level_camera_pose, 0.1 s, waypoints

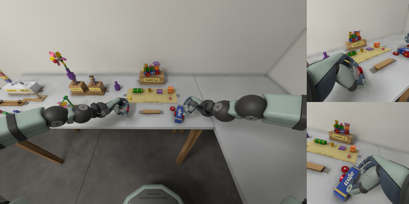R 145 421 349, -57 81 14, 24 0 97, 24, tips 14 14 91, 13 65 92, 5 36 63, -8 34 55. L -123 433 353, 70 71 5, -9 16 -98, 13, tips 14 -21 91, 15 -56 92, 6 -38 54, -8 -35 49. Base. Head 0 47. Camera 473, 0 73 68, 100 0 0
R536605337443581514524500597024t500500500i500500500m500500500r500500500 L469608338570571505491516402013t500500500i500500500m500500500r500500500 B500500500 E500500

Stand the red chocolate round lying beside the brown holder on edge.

R536605337444581515525499597023 L467609339577564505498511401000t500496498i501505498 B499499500 E496500
